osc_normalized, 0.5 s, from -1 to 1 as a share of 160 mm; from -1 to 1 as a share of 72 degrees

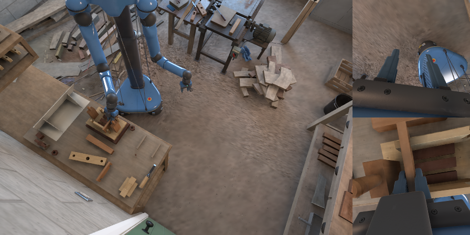R 648 -99 980, 36 -22 -91, -53 -85 0, 18. L 320 501 866, 1 0 -100, 24 -97 0, 45. Base. Camera 1256 297 2443, -39 7 -92, 5 100 5

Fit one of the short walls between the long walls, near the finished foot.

[0.001, 0.002, -0.008, 0.000, 0.000, 0.000, 1.00, 0.000, 0.000, 0.000, 0.000, 0.000, 0.000, 0.03, 0.000, 0.000, 0.000]
